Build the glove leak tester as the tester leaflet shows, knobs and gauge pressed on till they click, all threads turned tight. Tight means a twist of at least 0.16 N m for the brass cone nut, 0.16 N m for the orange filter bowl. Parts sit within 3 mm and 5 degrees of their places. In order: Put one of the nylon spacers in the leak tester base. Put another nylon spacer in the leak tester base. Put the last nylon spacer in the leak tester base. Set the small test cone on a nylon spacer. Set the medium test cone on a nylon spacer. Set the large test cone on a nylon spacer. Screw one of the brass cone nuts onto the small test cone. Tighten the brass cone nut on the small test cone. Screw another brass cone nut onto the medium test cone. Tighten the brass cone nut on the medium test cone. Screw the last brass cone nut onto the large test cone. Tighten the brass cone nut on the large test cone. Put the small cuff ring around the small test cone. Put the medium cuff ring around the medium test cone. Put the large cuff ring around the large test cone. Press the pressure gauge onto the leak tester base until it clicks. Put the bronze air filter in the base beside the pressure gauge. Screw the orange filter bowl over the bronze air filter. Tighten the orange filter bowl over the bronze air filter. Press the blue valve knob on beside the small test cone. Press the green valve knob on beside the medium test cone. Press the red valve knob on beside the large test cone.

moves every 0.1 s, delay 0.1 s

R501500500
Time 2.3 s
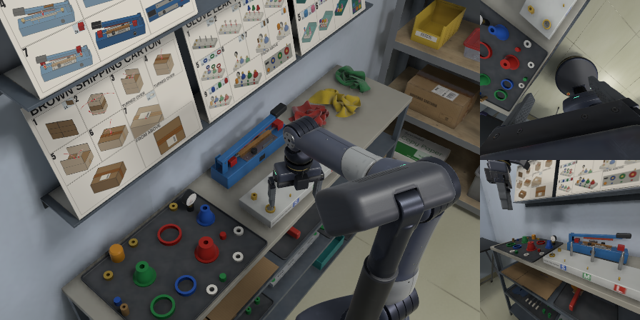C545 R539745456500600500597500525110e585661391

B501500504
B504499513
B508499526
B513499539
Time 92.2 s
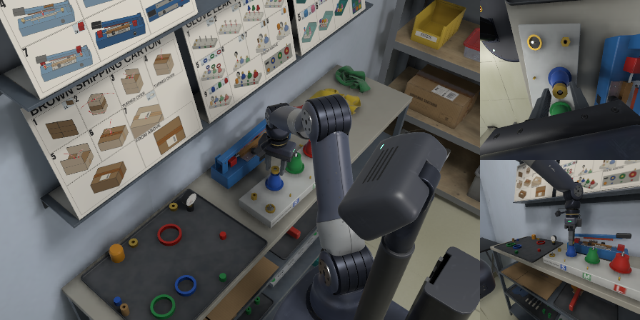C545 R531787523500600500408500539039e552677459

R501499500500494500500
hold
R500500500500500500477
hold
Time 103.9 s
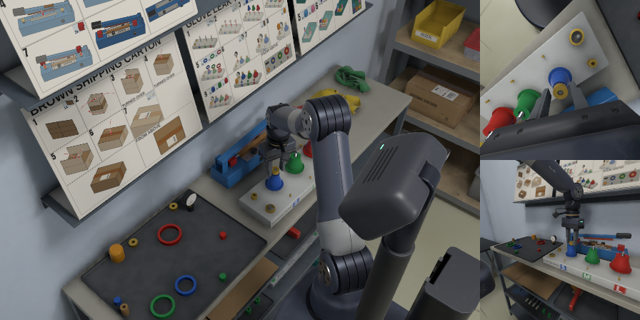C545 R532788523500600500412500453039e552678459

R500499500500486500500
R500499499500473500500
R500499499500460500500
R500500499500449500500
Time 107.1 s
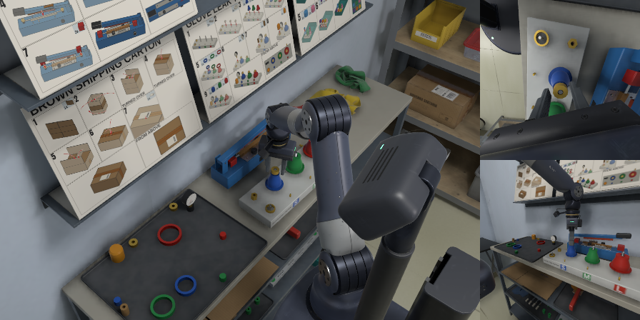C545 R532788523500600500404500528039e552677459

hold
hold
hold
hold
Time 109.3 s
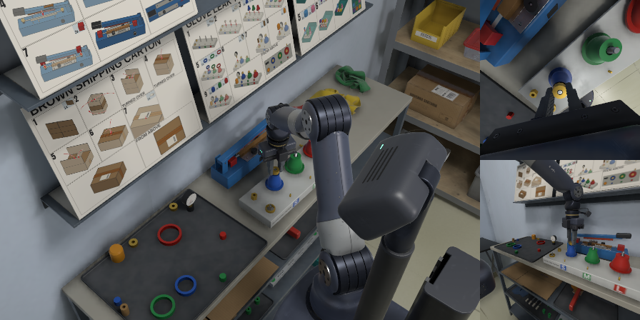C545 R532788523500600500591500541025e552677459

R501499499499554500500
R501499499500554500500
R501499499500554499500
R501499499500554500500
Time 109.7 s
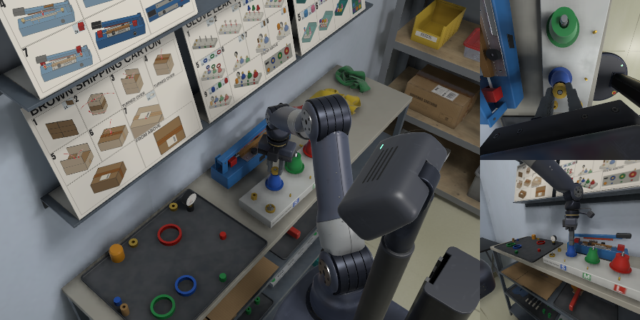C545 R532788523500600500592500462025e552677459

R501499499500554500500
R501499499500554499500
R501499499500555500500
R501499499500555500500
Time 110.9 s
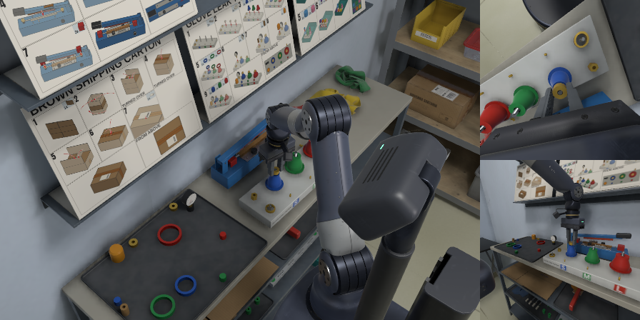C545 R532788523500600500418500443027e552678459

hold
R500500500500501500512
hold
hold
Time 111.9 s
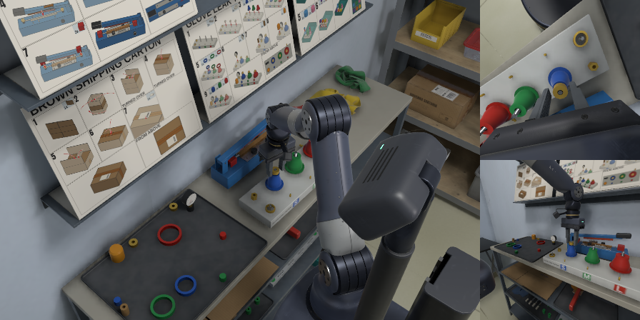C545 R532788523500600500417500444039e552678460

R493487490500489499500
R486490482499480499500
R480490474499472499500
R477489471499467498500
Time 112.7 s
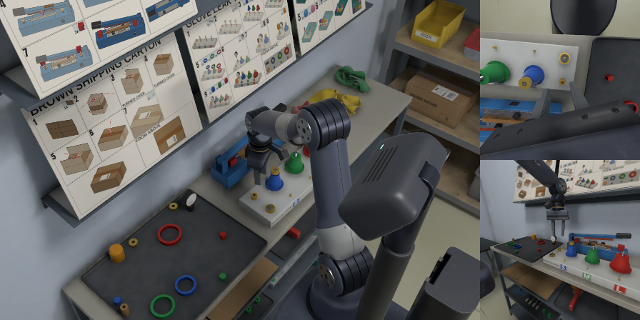C545 R518779506505600499471500404039e548671446

R473495473500465498500
R471498474500465498500
R468502476500465498500
R466506478500464498500
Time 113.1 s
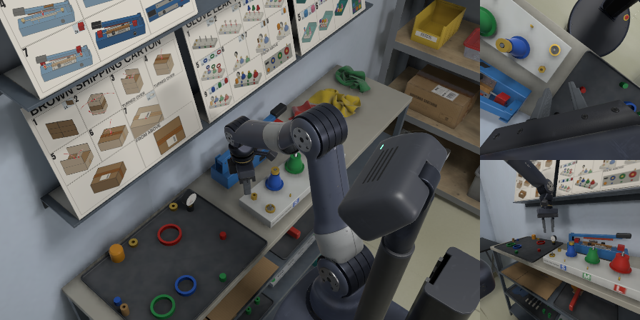C545 R506777493508600503525501403036e544669439

R465509481501465498500
R463511482501465499500
R461512482502464499500
R462512483502465499500
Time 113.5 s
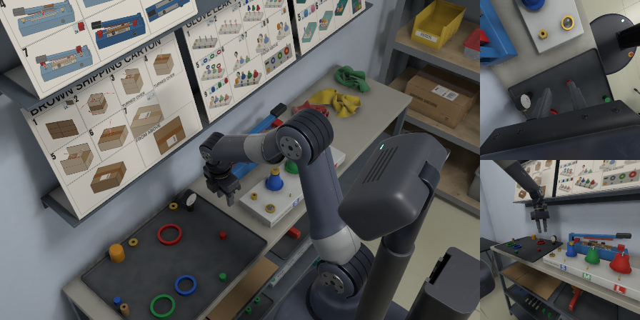C545 R492780485509599508567500426036e536671436

R461512482502465499500
R461513482502465500500
R460513481502464500500
R461512482502465500500
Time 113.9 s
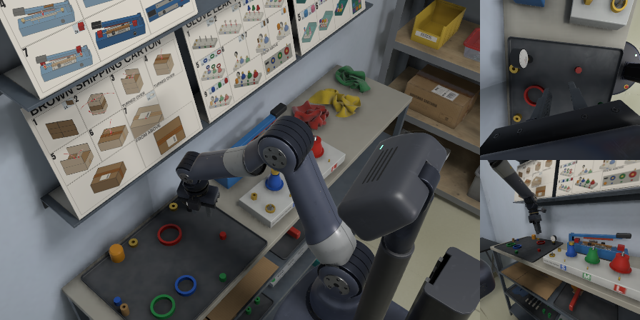C545 R472786476504599516597500478036e526675434

R461512482502465501500
R460513481502464501500
R460512481502464502500
R461512481502465502500
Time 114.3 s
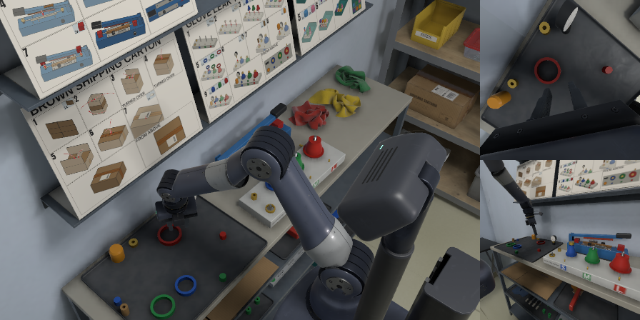C545 R455792468495598519595499531036e517680431

R464511482502467502500
R468510484501471502500
R477507488500478502500
R486504492500486501500
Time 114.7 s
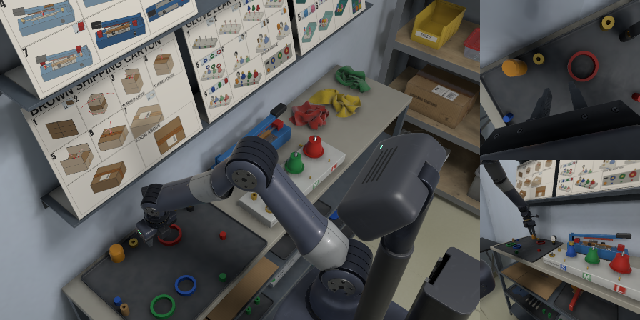C545 R438797460484597516569500572036e509685429

R494501496500493501500
R498499499
hold
hold
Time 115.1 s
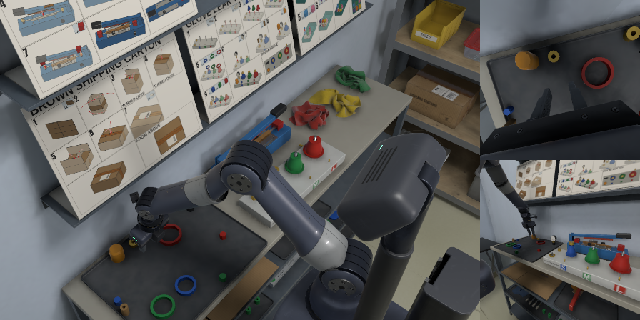C545 R434798458480597514558500581036e507687429

hold
hold
R502499500
R503499501
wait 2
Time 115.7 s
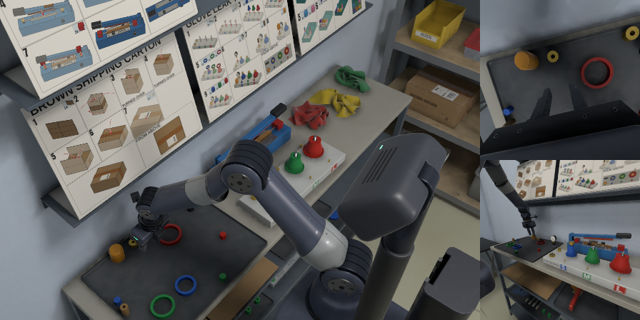C545 R435798458480597514559500581036e507687429

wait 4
R495505504
R488512509
R481519515
R477522517
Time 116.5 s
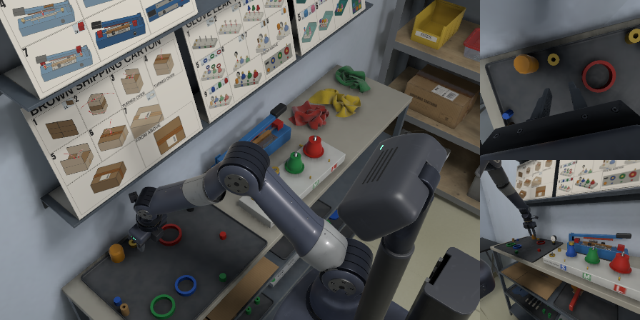C545 R432801460481597514559500581036e505690431

R479521516
R483516513
R487512510
R491509508
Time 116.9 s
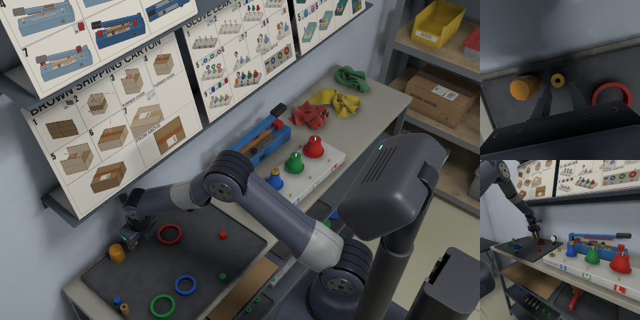C545 R422810466481597514559500581036e497701435

R496504504
R499501501
hold
R501499500500499500480
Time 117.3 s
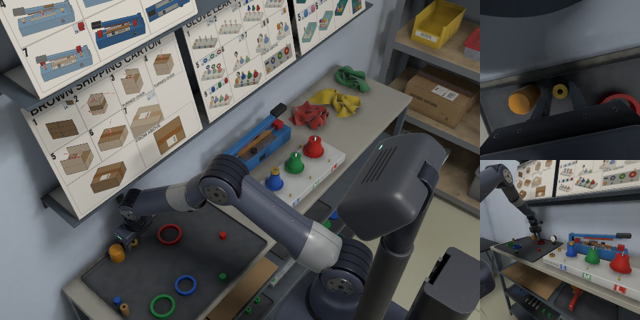C545 R419813468481597514559500581036e494705436

hold
hold
hold
hold
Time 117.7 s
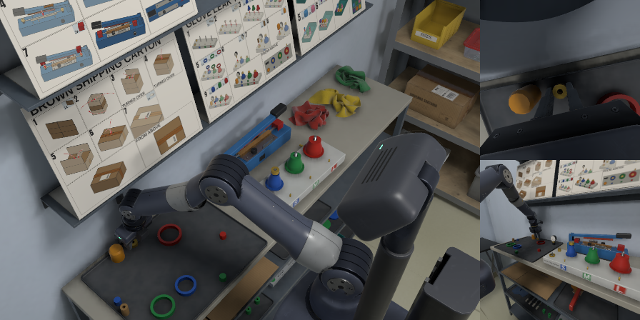C545 R419812468481597514558500582026e494705436

hold
R506494501500499500500
R513488502500497500500
R527483504500492501500
R540482505500487500500
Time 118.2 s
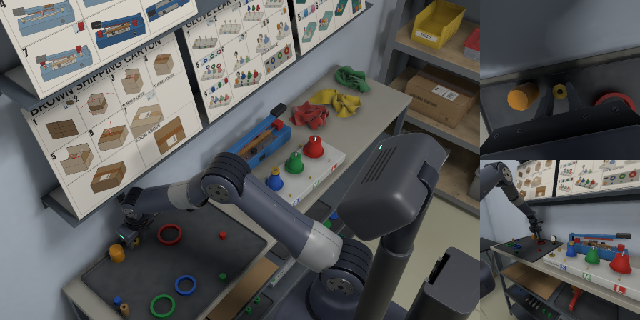C545 R421811469481597513557500582026e496702436

R547482507500485500500
R549482509500483500500
R549483513500482500500
R549484517500481499500
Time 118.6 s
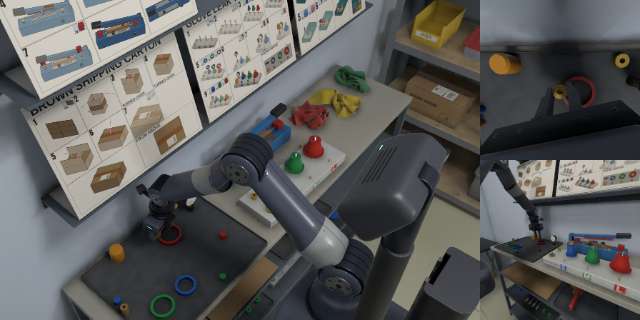C545 R441803472477597509536500593026e509689439

R547485522500480499500
R546486525500479500500
R546487527500478500500
R544488527500478500500
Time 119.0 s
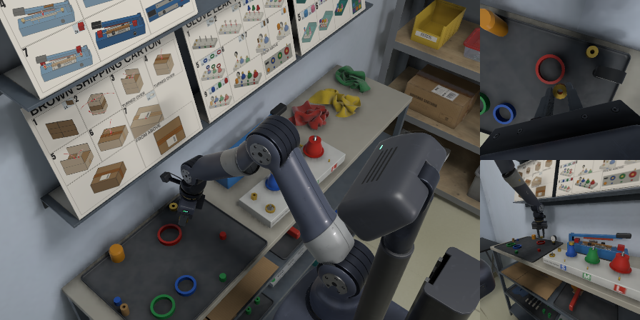C545 R459797480476597503511500599026e523680444

R543488527500478499500
R544487527500478499500
R545487527500478500500
R545488528500478500500
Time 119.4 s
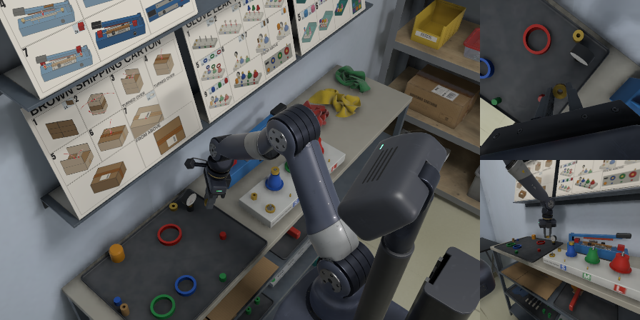C545 R480791493477597493474500597026e534678450

R544488528500479500500
R545488528500478500500
R545488528500478500500
R544488527501478499500
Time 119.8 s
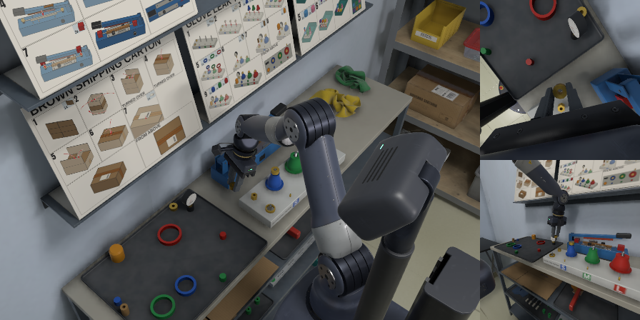C545 R497787505479597487447500585026e543677456

R545488528501478499500
R544489528500478500500
R544489529500478500500
R545490529500478500500
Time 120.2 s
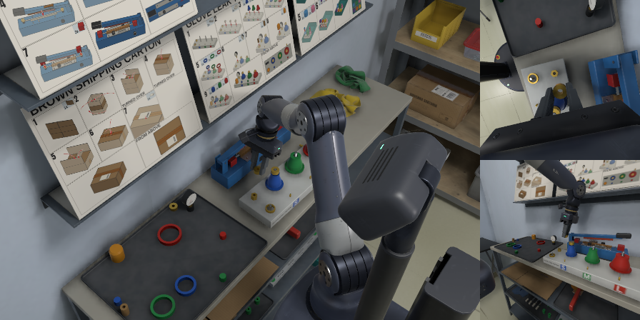C545 R519781519485597480420500560026e550680462

R545492530500478500500
R542495531500478500500
R540497531501479500500
R536498528501481500500
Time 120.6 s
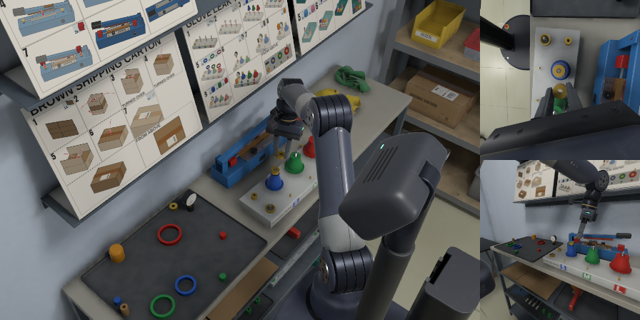C545 R536778530491597477406500534026e556686471

R526499520500486499500
R516499513500491499500
R507499506
R502499501501499500500
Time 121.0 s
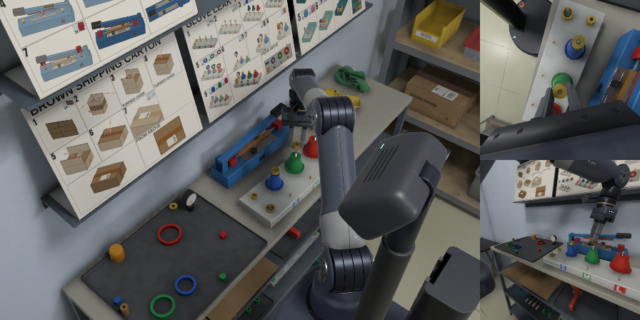C545 R549777542498597475400500510026e560692477

hold
hold
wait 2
R499499499
hold
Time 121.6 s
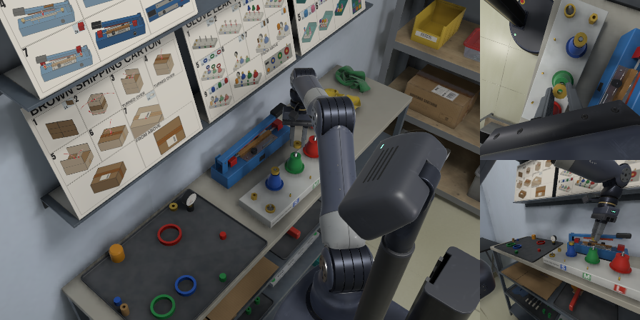C545 R550777543498597476400500508026e560692478

hold
hold
R500500499
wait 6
R500506498
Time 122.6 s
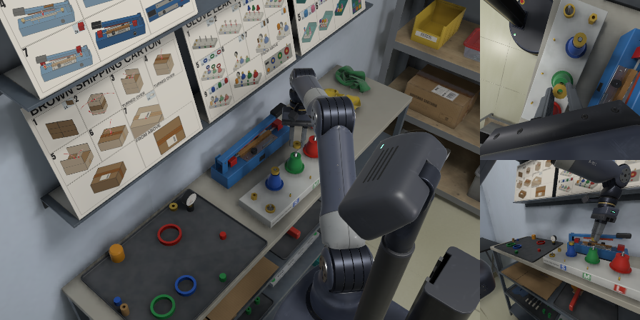C545 R550777543498597476400500508026e560692478

R501512498
R501513499
R501511499
R500509499
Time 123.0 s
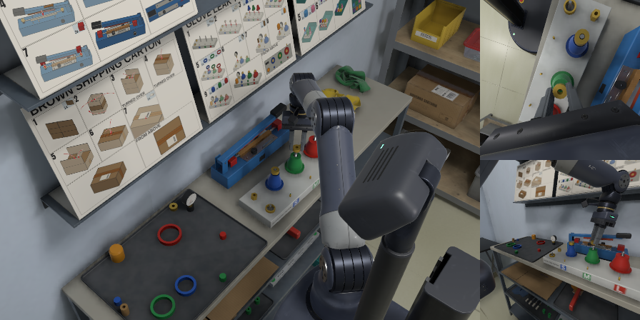C545 R550782542498597476400500508026e560693479

R500507499
R500507499
R500506499
R500503499
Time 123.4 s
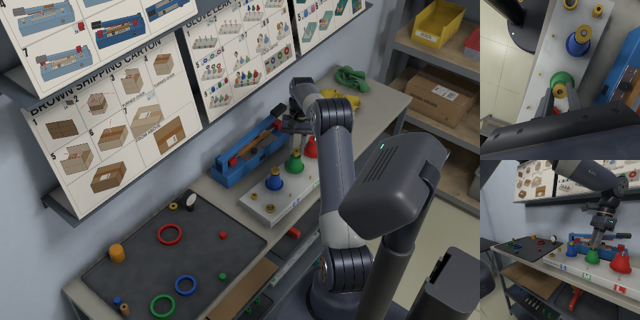C545 R550786542498597476400500508025e560695480

hold
hold
R500501499500500500514
hold
hold
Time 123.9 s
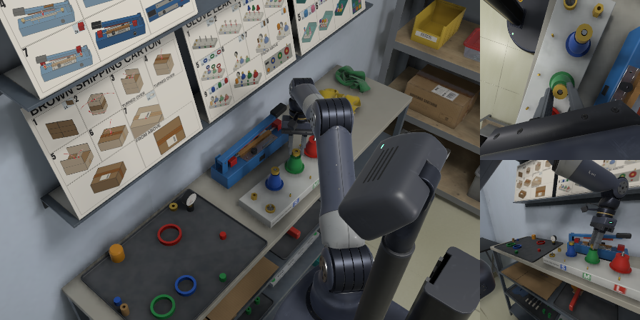C545 R550786542498597476400500508033e560695480

hold
R501499499501500500500
R501499499503500500500
R500499500507500499500
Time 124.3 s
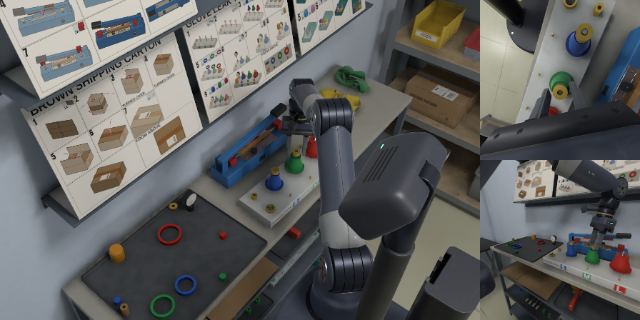C545 R550787542498597476400500508039e560695480

R500499500510500499500
R500499500511499499500
R500499500511499499500
R500499500510500499500
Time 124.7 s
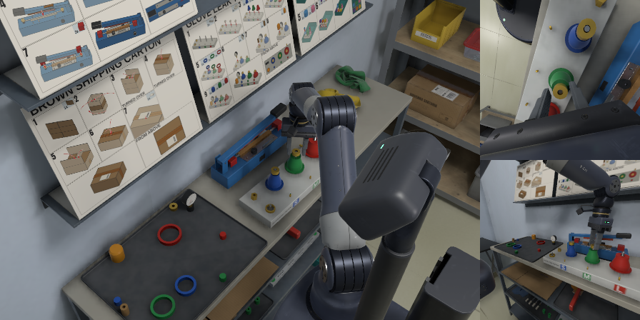C545 R550787543499599489400500507039e560689475

R501499499507500500500
R501499499504500500500
hold
hold
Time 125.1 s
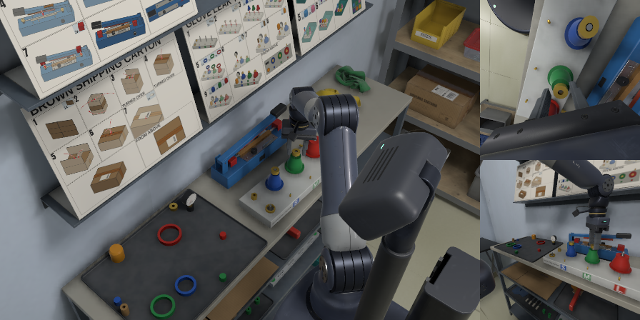C545 R550786543500600500400500507039e560685471

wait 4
R500500500
R500500500500500500477
hold
hold
hold
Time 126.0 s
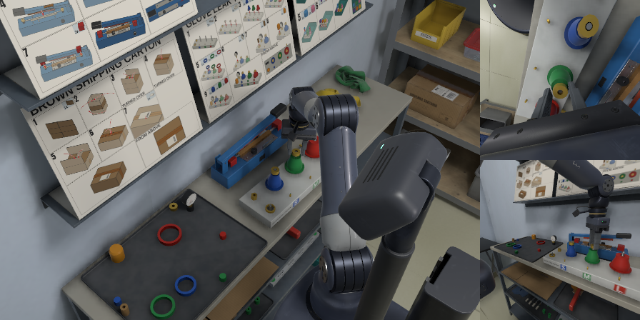C545 R550787543500600500400500507029e560685471

hold
hold
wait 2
R500499499500513500500
R500499499500528500500
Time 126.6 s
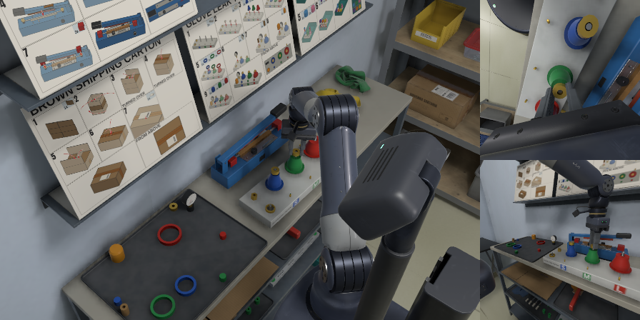C545 R550787543500600500400500507025e560685471

R500499499500541500500
R500499499500550500500
R500500499500554500500
R501500499500555500500
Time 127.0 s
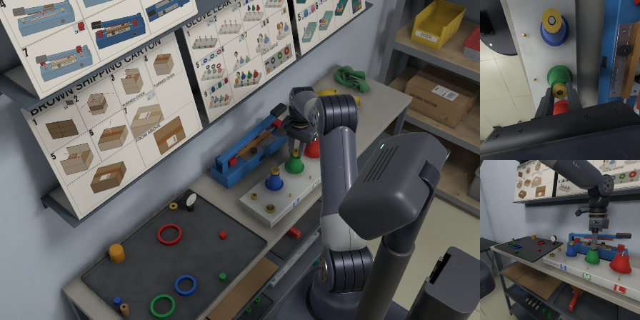C545 R550787543500600500414500552025e560685471

R501500499500555500500
R501500499500554500500
R501500499500555500500
R501500499500556499500
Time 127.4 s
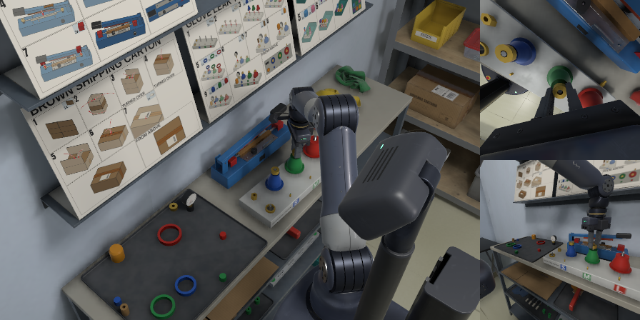C545 R550787543500600500490500599025e560685471

R501500499499556499500
R501500499500555500500
R501500499500555500500
R501500498499555500500
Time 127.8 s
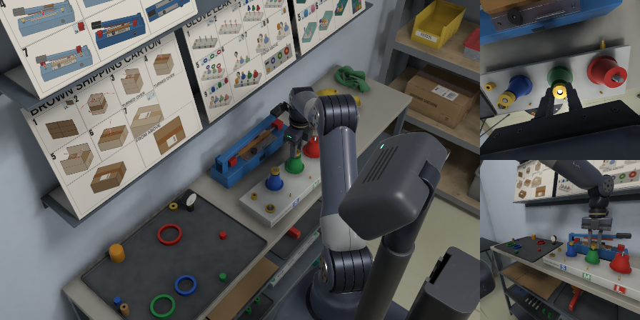C545 R550787543500600501567500574025e560685471

R500500498500555500500
R500500498500555500500
R500500498499555500500
R500500498499556500500
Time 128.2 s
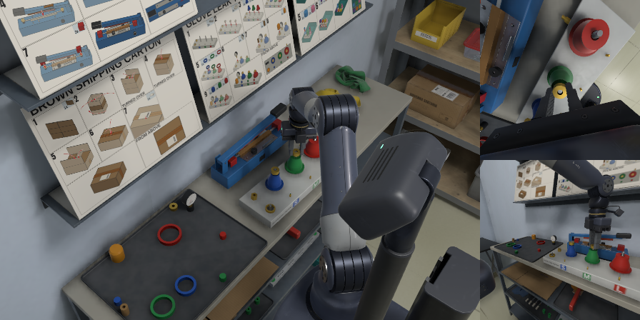C545 R550787543500600501600500510025e560685471

R500500498500555500500
R500500498500555500500
R500500498499554500500
R500500499499555500500
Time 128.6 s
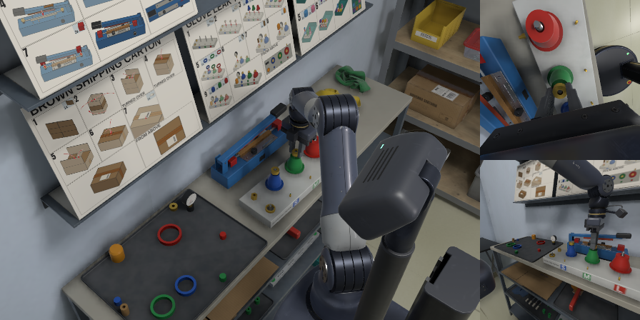C545 R550787543500600500567500425025e560685471

R500500499500555500500
R500500499500556500500
R500499499500555500500
R500499499500554500500
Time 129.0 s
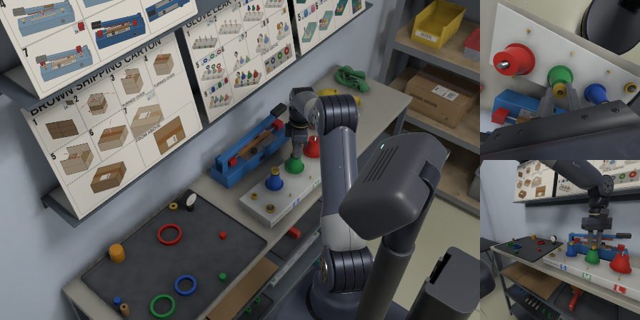C545 R550787543500600500489500401025e560685471

R500500499500555500500
R500499499500553500500
R500499499500544500500
R500499499500533500500
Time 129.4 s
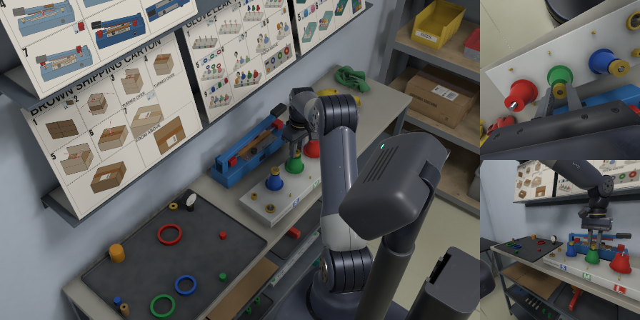C545 R550787543500600500420500440025e560685471

R500499499500519500500
R500499499500506500514
hold
R500499499500500500500
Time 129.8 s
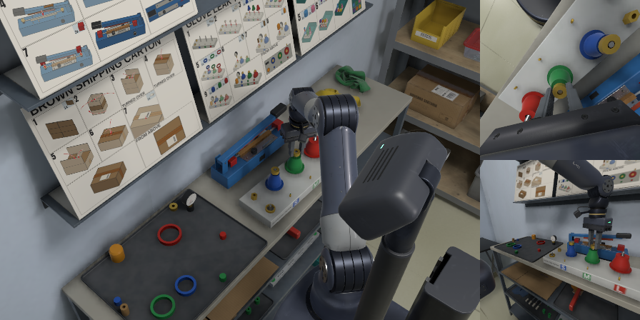C545 R550787543500600500405500468030e560685471

hold
R500500499500498500500
R501500500500486500500
R501500500500472500500
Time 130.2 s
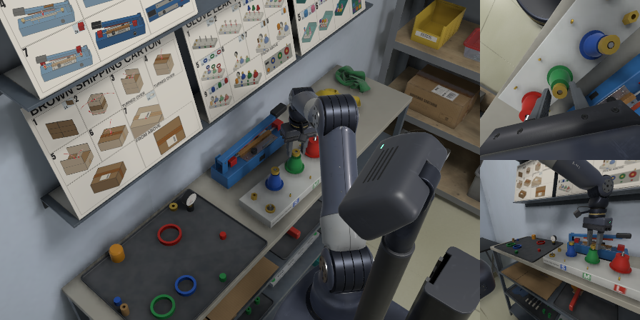C545 R550787543500600500405500467039e559685471

R500499499500459500500
R500499499500450500500
R500499499500446500500
R500500499500445500500
